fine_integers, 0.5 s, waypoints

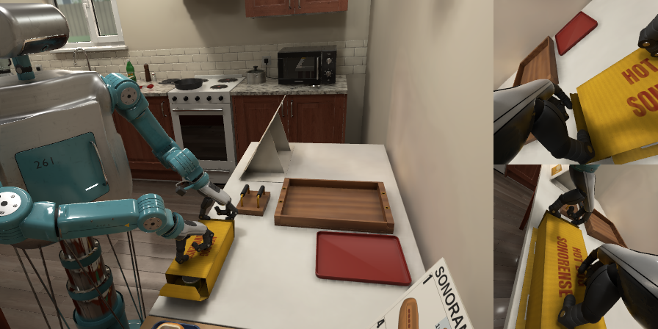R 425 171 60, 1 1 -100, 7 100 1, 29, tips 16 17 107, 16 77 107, 6 43 74. L 332 330 49, -9 -9 -99, -70 -71 12, 29, tips 17 -16 107, 16 -77 107, 6 -43 75. Base. Camera 1086 -250 670, -66 63 -41, 71 70 -7
42510,17146,5976,1024,31333,118,2858,1594,1689,10651,1596,7750,10742,628,4344,7429,33229,33012,4904,28004,-11509,-728,2899,1745,-1636,10676,1602,-7723,10710,624,-4347,7461,0,0,0

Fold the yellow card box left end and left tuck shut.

42479,16792,4852,1020,31326,-86,3166,1605,1562,10660,1496,8050,10942,629,4345,7453,33580,32401,5320,26469,-12320,-1534,2811,1482,-1642,10578,1550,-7756,10766,611,-4316,7488,14,-14,-6
